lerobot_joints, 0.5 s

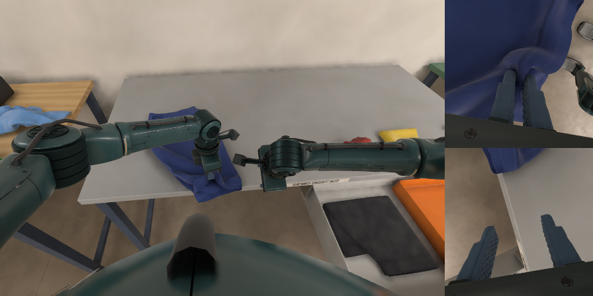R joints 64 45 -95 115 38 -73 -9, 444 -160 285, 42 -1 -91, 91 -1 42, 50. L joints 70 4 -99 60 79 -71 -20, 498 -7 235, -1 -1 -100, -98 -19 1, 10. Torso joints 501. Base. Head -6 49. Camera 107 -8 801, 66 -7 -75, -10 -100 0
{"right_j1.pos": 64.3, "right_j2.pos": 44.7, "right_j3.pos": -95.0, "right_j4.pos": 115.1, "right_j5.pos": 38.1, "right_j6.pos": -72.6, "right_j7.pos": -8.9, "right_grip.pos": 45, "left_j1.pos": 70.4, "left_j2.pos": 3.9, "left_j3.pos": -99.5, "left_j4.pos": 60.1, "left_j5.pos": 78.5, "left_j6.pos": -71.0, "left_j7.pos": -19.6, "left_grip.pos": 9, "t1.pos": 500.8, "forward.pos": 0.0, "left.pos": 0.0, "turn_left.pos": 0.0, "pan.pos": -5.6, "tilt.pos": 48.6}

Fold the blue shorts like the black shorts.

{"right_j1.pos": 64.3, "right_j2.pos": 44.7, "right_j3.pos": -95.0, "right_j4.pos": 115.1, "right_j5.pos": 38.1, "right_j6.pos": -72.5, "right_j7.pos": -8.9, "right_grip.pos": 45, "left_j1.pos": 67.3, "left_j2.pos": 2.0, "left_j3.pos": -100.0, "left_j4.pos": 56.0, "left_j5.pos": 76.9, "left_j6.pos": -68.5, "left_j7.pos": -19.6, "left_grip.pos": 5, "t1.pos": 500.7, "forward.pos": 0.0, "left.pos": 0.0, "turn_left.pos": 0.0, "pan.pos": -5.6, "tilt.pos": 48.6}
